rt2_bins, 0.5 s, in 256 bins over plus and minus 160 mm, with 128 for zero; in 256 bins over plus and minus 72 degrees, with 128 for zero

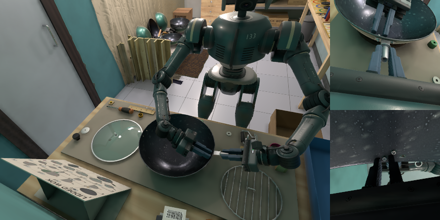R 597 0 100, 6 95 -31, -99 1 -16, 15. L 580 67 106, 1 -91 -42, -100 0 0, 14. Base. Camera 1004 55 748, -63 -35 -69, -40 91 -10

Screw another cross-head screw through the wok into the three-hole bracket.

0 129 130 129 129 138 123 243 128 128 128 128 128 128 255 128 128 128
